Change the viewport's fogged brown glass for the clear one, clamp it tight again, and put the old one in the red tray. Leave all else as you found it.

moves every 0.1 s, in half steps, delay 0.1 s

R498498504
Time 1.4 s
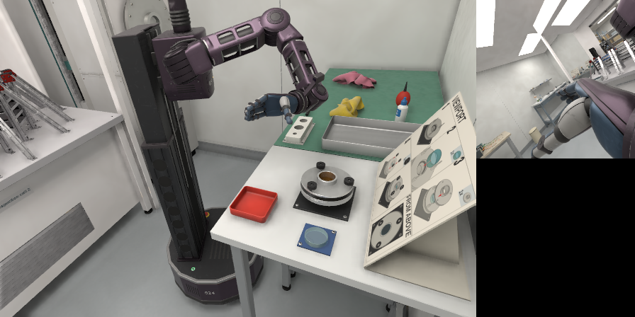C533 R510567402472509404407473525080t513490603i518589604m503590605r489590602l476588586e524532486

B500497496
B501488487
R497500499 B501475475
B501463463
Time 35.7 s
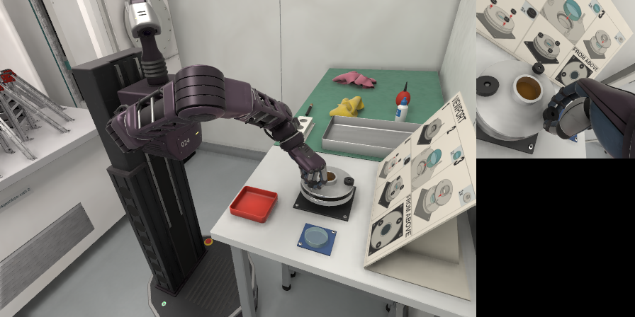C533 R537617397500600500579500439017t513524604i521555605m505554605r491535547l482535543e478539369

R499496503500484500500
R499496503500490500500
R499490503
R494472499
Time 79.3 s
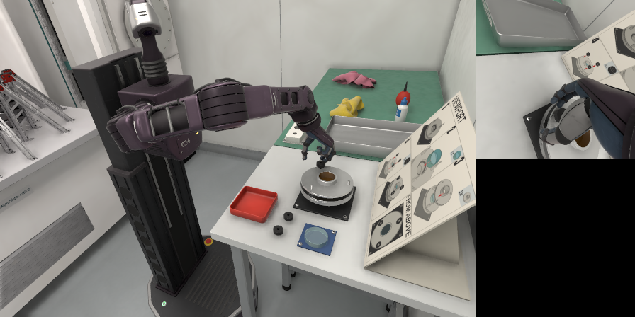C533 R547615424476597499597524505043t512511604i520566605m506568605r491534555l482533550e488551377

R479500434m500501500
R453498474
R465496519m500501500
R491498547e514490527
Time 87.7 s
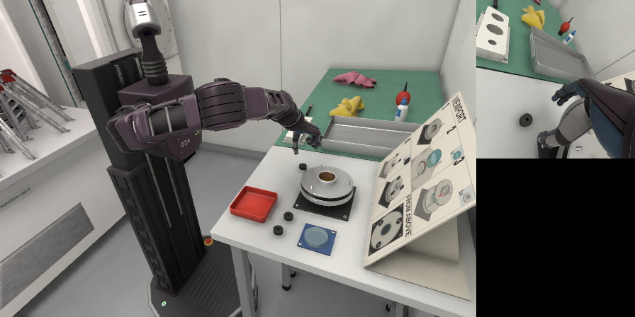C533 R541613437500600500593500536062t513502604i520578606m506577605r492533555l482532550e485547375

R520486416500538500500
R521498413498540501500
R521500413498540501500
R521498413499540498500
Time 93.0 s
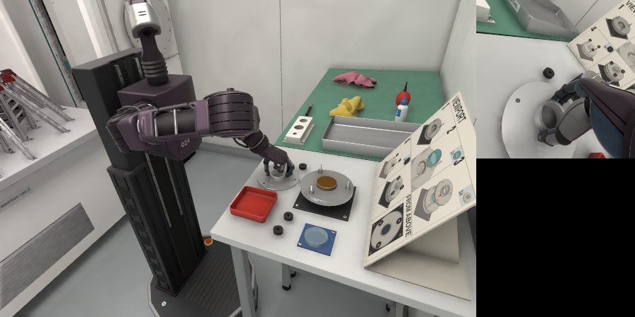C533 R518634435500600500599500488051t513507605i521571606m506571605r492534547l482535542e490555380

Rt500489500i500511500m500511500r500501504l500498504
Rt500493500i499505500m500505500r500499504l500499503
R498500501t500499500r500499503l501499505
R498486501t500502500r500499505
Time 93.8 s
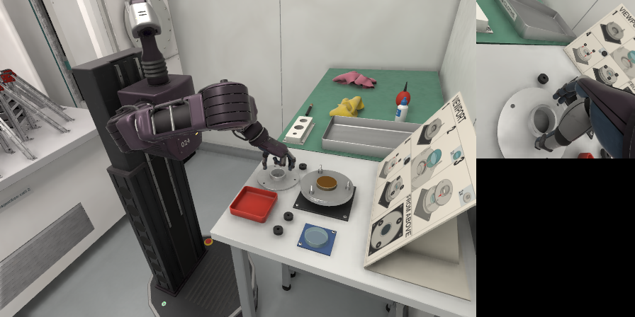C533 R518624435500600500599500488066t513500604i520579606m506579605r492534555l482533549e487547378

R531424471e459444472
R552444452498498501500
R567468438
R577488428500498500500
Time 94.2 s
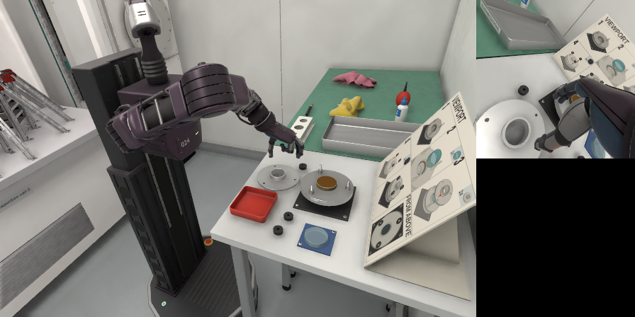C533 R526612427499600499599500489068t512499604i520579606m506580605r492534555l482533550e480540372

R582498425500498500500
R579500427499498498500
R575498432499498498500
R564498442499498498500
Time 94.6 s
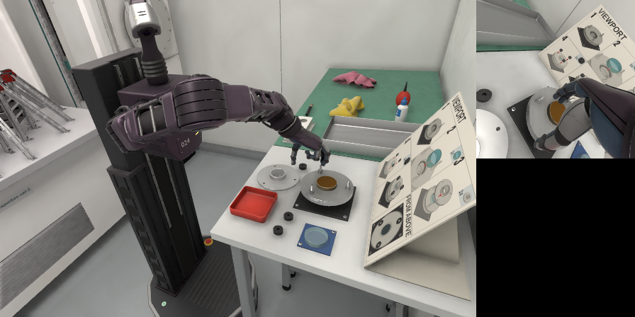C533 R541612413499600500600501490068t512499604i520580606m506580605r492534555l482533550e478544366

R551500454
R531500471e502506499
R514498488
hold
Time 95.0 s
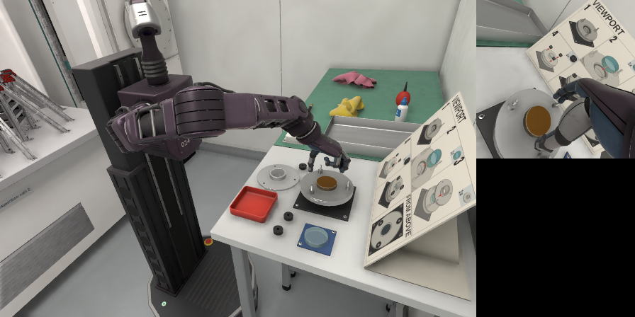C533 R549612405500600499600500491068t512499604i520580606m506580605r492534555l482533550e478545365

R499498503
hold
R499504503
R498528504500498500500
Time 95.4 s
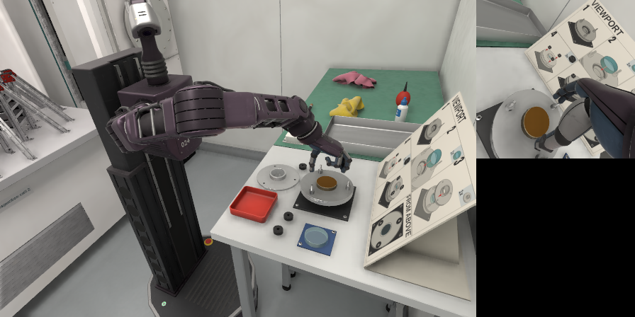C533 R549612405500600499600500491068t512499604i520580606m506580605r492534555l482533550e478545365

R498552504502498499500
R499560503
R501550502
R499530503
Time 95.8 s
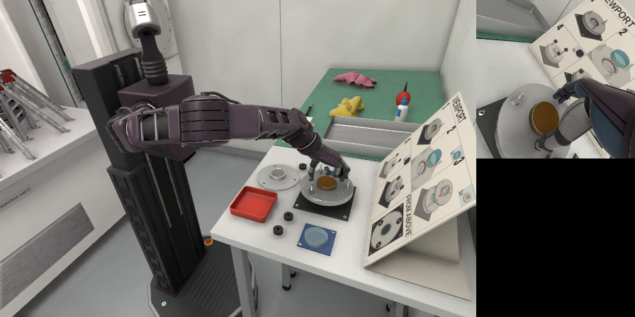C533 R549622405500600500600500492068t512499604i520580606m506580605r492534555l482533550e480552364

hold
hold
Rt500506500i500495500m500494500
Rt500512500i500489500m500488500
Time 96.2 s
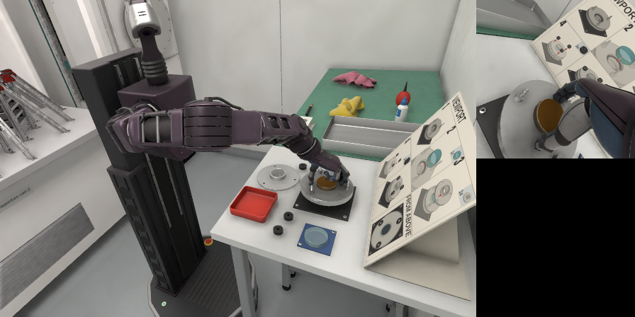C533 R549623406500600500600500491067t513499604i520579606m505579605r492534555l482533550e480553364

Rt500512500i500489500m500488500
Rt500501500i500501500m500499500
Rt500504500i499500500m500499500r500500499l500500499
Rt501512499i499496500m500496499r500500498l500500498
Rt501518499i500492500m500492499r500500497l501500498
Rl501500498
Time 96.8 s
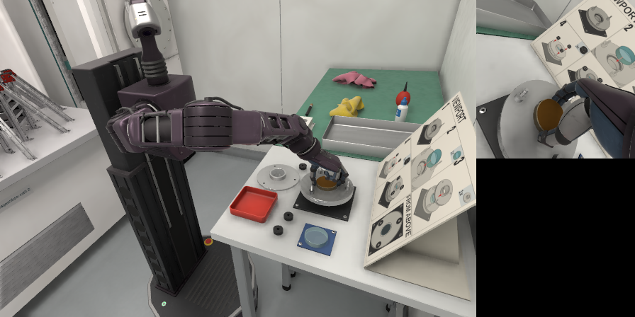C533 R549623405500600500600500491051t513509604i519572606m505572605r492534554l482533549e480553364

Rt501518498i500490499m500489498r500500498l501500498
Rr500500498
Ri499490499r500500498l500500498
R499500503r500500498l500500498
hold
Rr500500498l500500498
R499492503
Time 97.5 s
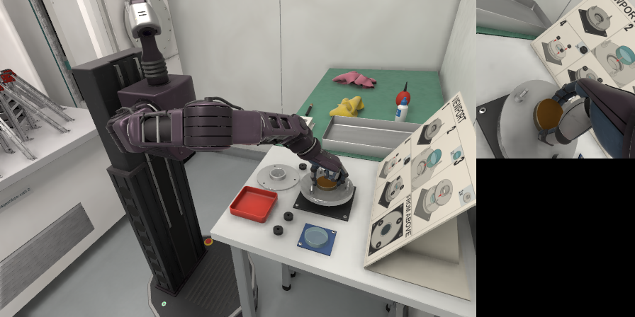C533 R549623405500600500600500491049t513509605i520571605m506571605r492533550l482533545e480553364

R499480503
R494458502500498500500
R484440501500494500500r500501499l500501499
R467442501500484500500
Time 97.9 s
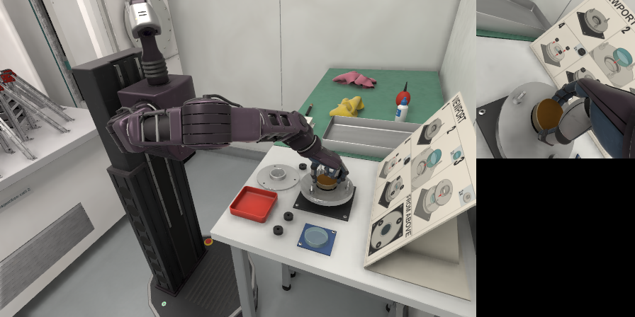C533 R548619405500600500600500492049t513509605i520571605m506571605r492533549l482533544e478549363

R444466499500472500500e455470465
R427488496500464500500
R422498495500460500500r499501499l500501500
R420500496500460500500
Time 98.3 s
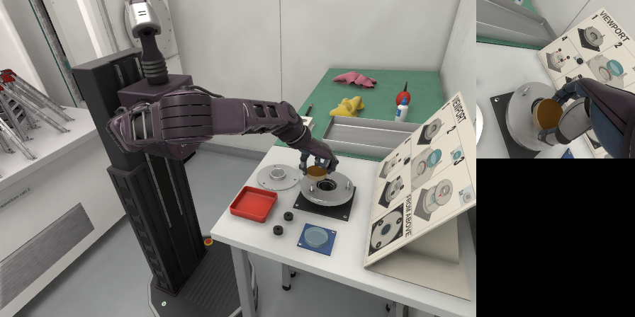C533 R538613405501600500599499510049t513509605i520571605m506571605r492534548l482534543e469545356

R420502496498460501500
R421502498498460501500
R423502497501460502500
R421502498501460502500
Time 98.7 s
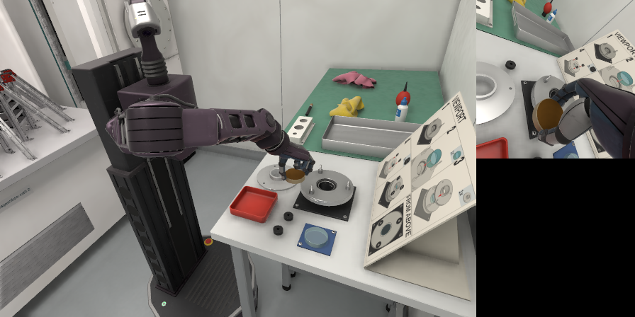C533 R523613404501600499593499536049t513509605i520571605m506571605r491535547l482535543e458545348

R420500496501460502500e438496472
R420500496498460501500e436494473
R420502496498460501500e439506474
R426516497499462503500e447534468
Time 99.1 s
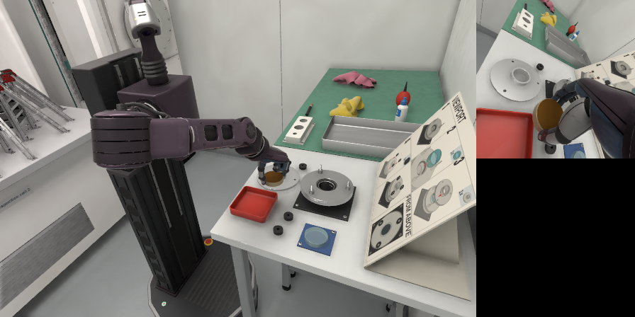C533 R508613402501600500581499559049t513509605i520571605m506571605r491535547l482535543e446545342

R436540498501466502500
R453560498501476502500
R476564500
R492548503
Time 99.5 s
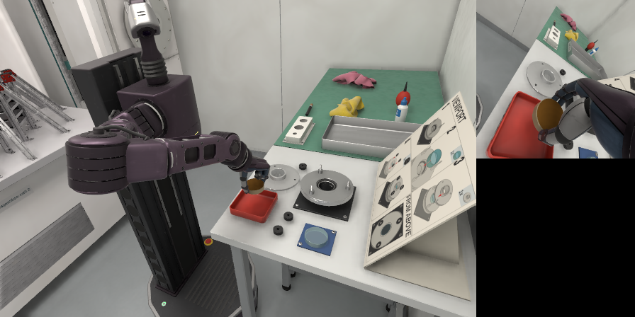C533 R496621402500600500568499574049t513509605i520571605m506571605r491535547l482535543e441554338

R501526504
hold
hold
hold
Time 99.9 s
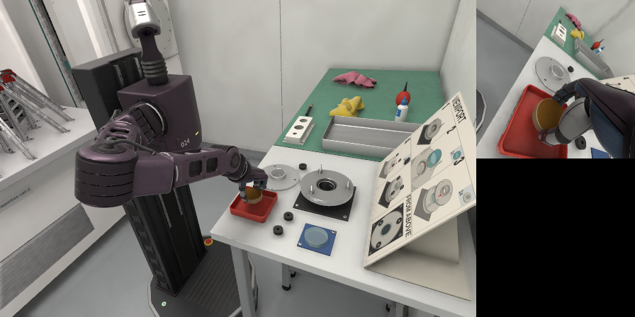C533 R496626402500600500567500574049t513509605i520571605m506571605r491535547l482535543e442556338

R500518500
R500538500498498501500
R500544500
R499534503
R499518503
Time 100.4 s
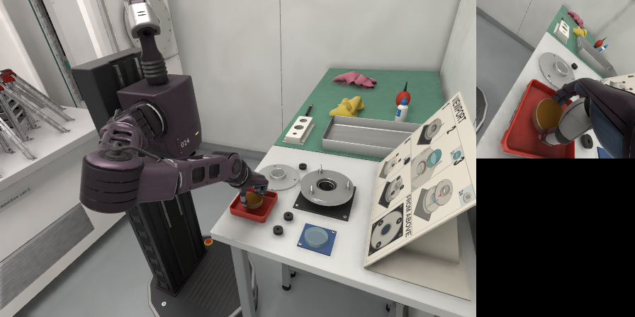C533 R496632401499600500567501575049t513509605i520571605m506571605r491535547l482535543e444560337

R499506503
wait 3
Rt500514498i499493500m500493499r500501500
Rt500505500i500498500m500498500
Rt500499500i500501500m500501500r500499500
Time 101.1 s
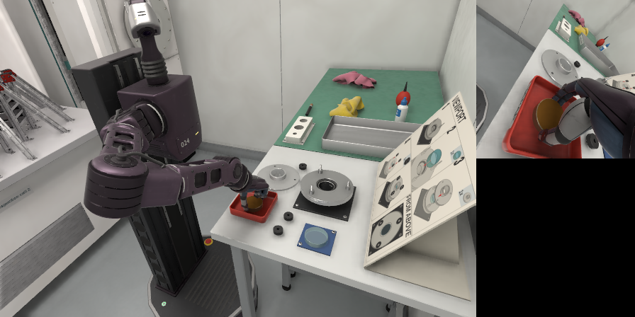C533 R496634401499600500567501574050t513509605i520571605m506571605r491535547l482535543e444561337

Rt500497500i500503500m500503500r500499500
Rt500495500i500505500m500505500
Rt500493500i500507500m500507500r500500503l500500501
Ri500504500m500505500r500499503l500498505
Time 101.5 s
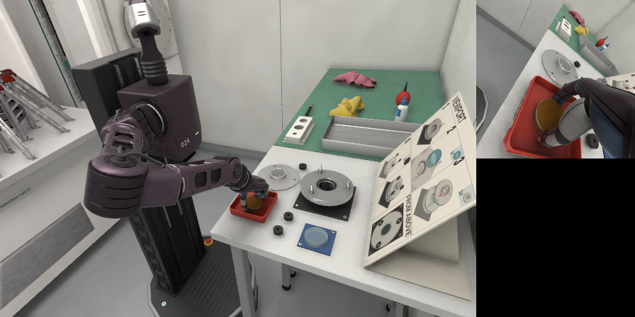C533 R496634401500600500567501574058t513505605i520575605m506575605r491535547l482535543e444561337

Rt500497500m500502500r500499506l500499503
R499496503
R499470503l501499502
R501440502r500500502l501499503e483454504
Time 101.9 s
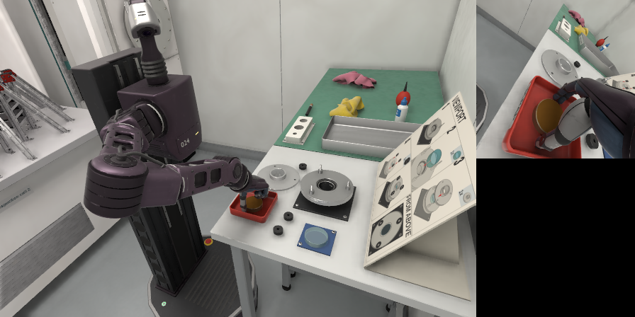C533 R496633402499600500567501574065t513500605i520578605m506578605r491533553l481534546e444560337

R503416501499502498500e476440507
R506408498499504498500t500499500i500501500m499501500r500500501e469450504
R519412485500514500500l500500501e467468501
R535424469501526502500
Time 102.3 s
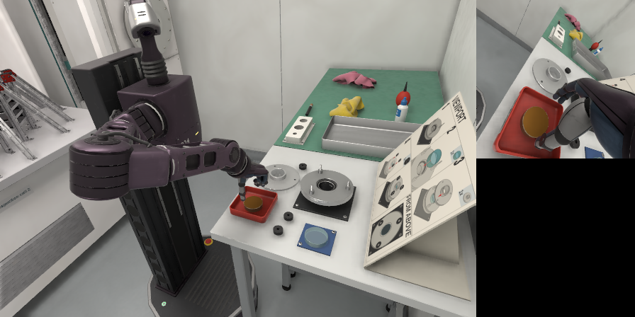C533 R497618401501600499568500573066t513500605i520579605m505579605r491533555l482533549e438551338

R548450457501536502500m500501500
R555474453500540500500
R558492451497540499500
R557498449497540499500
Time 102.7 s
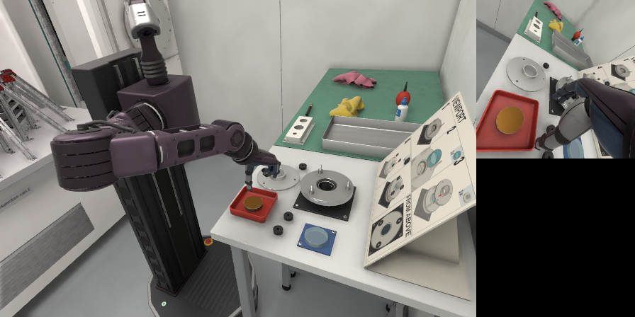C533 R506609393500600500583500555067t513499605i520579605m505580605r491533555l482533550e438548339

R557500449499542498500
R557500449500542500500e520492508
R557500449500542500500e524490510
R557500449499542498500
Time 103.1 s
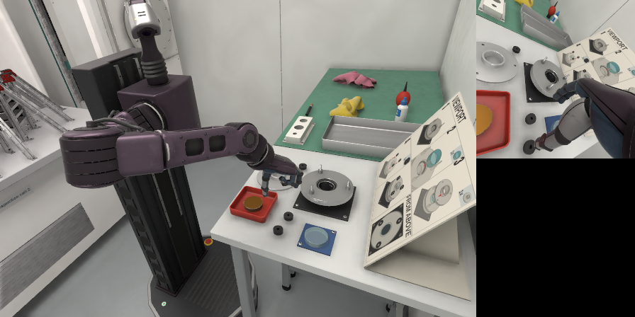C533 R517609382499600500595501531067t513499605i520579605m505580605r491533555l482533550e442547340

R557500449499542498500
R556504450499542498500
R553518454499538498500
R548536460497534499500
